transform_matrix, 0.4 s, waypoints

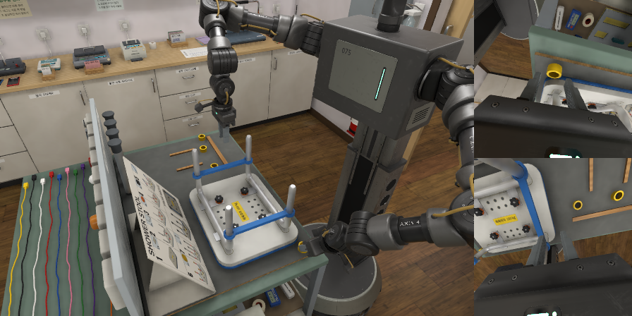R 459 -281 239, 0 0 -100, -15 -99 0, 30. L 418 169 60, -9 -56 -82, 99 -16 0, 47. Base. Camera 937 553 876, -43 -67 -61, -84 54 -1
right matrix: 0.989 -0.150 0.000 0.459 -0.150 -0.989 0.003 -0.281 -0.001 -0.003 -1.000 0.239; gripper: 0.030
left matrix: 0.131 0.987 -0.092 0.418 0.811 -0.160 -0.563 0.169 -0.570 -0.001 -0.821 0.060; gripper: 0.047
base: 0.000 0.000 0.000

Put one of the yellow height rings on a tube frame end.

right matrix: 0.989 -0.150 0.000 0.460 -0.150 -0.989 0.002 -0.280 -0.001 -0.002 -1.000 0.239
left matrix: 0.131 0.987 -0.091 0.418 0.811 -0.160 -0.563 0.151 -0.570 0.000 -0.821 0.026
